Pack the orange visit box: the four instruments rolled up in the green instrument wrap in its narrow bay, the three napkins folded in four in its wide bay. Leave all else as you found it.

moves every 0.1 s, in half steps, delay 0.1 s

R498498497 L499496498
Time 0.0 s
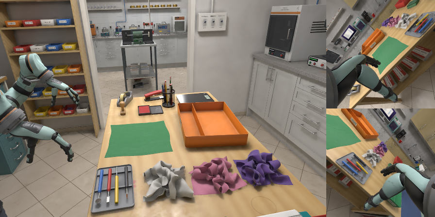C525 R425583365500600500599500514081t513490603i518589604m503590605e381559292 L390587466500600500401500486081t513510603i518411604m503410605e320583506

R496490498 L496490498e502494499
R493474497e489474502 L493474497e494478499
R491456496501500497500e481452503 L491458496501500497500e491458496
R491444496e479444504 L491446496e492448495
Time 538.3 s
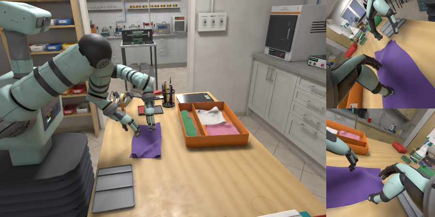C525 R464612446522594525577499436055t512506604i518573605m503573605e453522399 L481620471500600500475500597063t512499604i518423605m504423606e428572549

R489498512508528495500 L509500480499516498500
R489498509506530494500 L509502480499514498500
R489498509504530495500 L509504480500512500500
R488500508504528495500 L507506481500510500500
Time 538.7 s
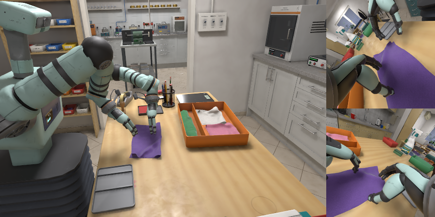C525 R462612449531592525563500422055t512506604i518573605m503573605e452524406 L483621468501600499486501599063t512499604i518423605m504423606e432574544

R488500508503528493500 L505508482500510500500
R490500506503530493500 L505510482499510498500
R490500506504530495500 L503514486499510498500
R490500506505528492500 L502520492500508500500e509510485
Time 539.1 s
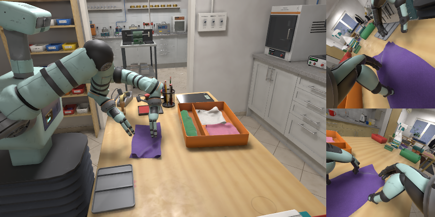C525 R460612451541590518541499409055t512506604i518573605m503573605e450527412 L485623464500600498495502600063t512499604i518423605m504423606e435576540

R491500508505526492500 L501524494500506500500
R492502505503522493500 L500526496502504499500
R493502504501516494500 L498526497
L496514498
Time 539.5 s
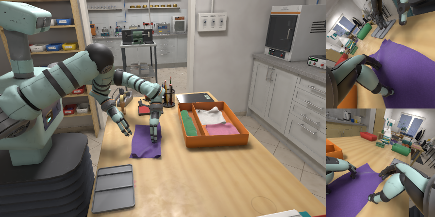C525 R459613453548587512524500403055t512506604i518573605m503573605e449530417 L486630463500600499499501600063t512499604i518423605m504423606e436579537

R498498497502502499500 L497502499
L497500499500500500500
Lt501500500
hold
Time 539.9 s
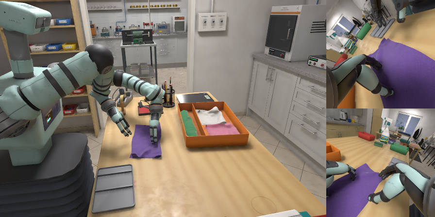C525 R459613453549586511522500402055t512506604i518573605m503573605e448531418 L486631463500600498499502600063t512499604i518423605m504423605e436580537

hold
Lt501494500i500506500m500506500
Lt501488500i500511500m500511500
Lt501495500i500502500m500501500
Lt501489500i500504500m500503500
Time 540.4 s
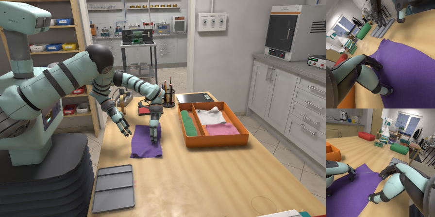C525 R459613453549587511522500402055t512506604i518573605m503573605e448531418 L486631463500600498499502600051t513493604i518430605m504429605e436580537

Lt501484499i500508499m500505499
hold
Lt501486498i500508499m500506499
Lt500491499i500506500m500506500
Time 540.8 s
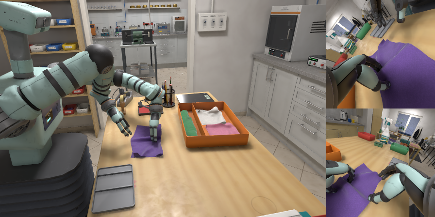C525 R459613453549587511522500402055t512506604i518573605m503573605e448531418 L486631463500600499499501600035t513482604i518436605m504432605e436580537

Lt500496500i500504500
Lt499500500i500502500
L499500498m500503500
Lt500502500
Lt500499500i500502500m500503500
Lt500495500i500504500m500504500
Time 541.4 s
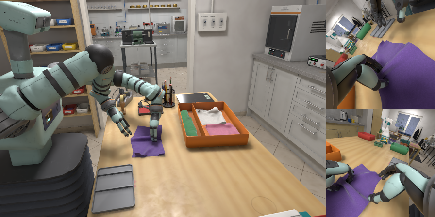C525 R459613453549587511522500402055t512506604i518573605m503573605e448531418 L486631463500600498499502600023t513476603i518442604m504439605e436581537

L497498499t500491498i500506499m500504499
Lt500491498i500506499m500504499
Lt501493498i500506499m500504499
Lm500504500
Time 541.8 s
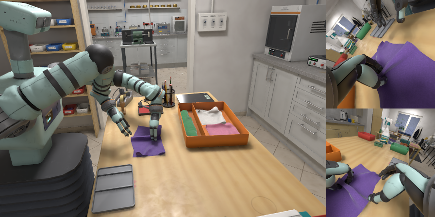C525 R459613453549587511522500402055t512506604i518573605m503573605e448531418 L486631463500600498499502600010t513468602i518448604m504443604e436581537

Lt500497499i500503499
Lt500497499i500503499m500503500
Lt500497500
Lt500497500i500503500m500502500
Lt500497500i500504500m500502500
Lt500496499
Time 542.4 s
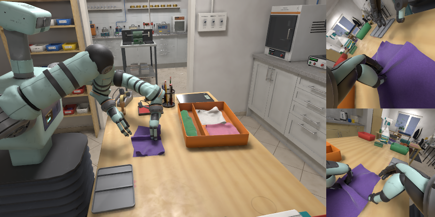C525 R459613453549587511522500402055t512506604i518573605m503573605e448531418 L486631463500600498499502600004t514465601i518450603m504448604e436581537

Lt500495499i499505499m500503500
L499498498i499505498
Lt500494498i500506498m500503499
Li500506498m500503499
hold
Lm500503499
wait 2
L501490497501500502500
L505482497500500504500
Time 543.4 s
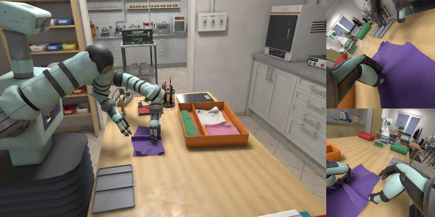C525 R459613453549587511522500402055t512506604i518573605m503573605e448531418 L486631463500600499499501600002t514465602i517451604m504450604e436581537

L508476495500500507500m500503499
L513470494502500511500
L517470494501502513500t501493498
L519472493500502514500
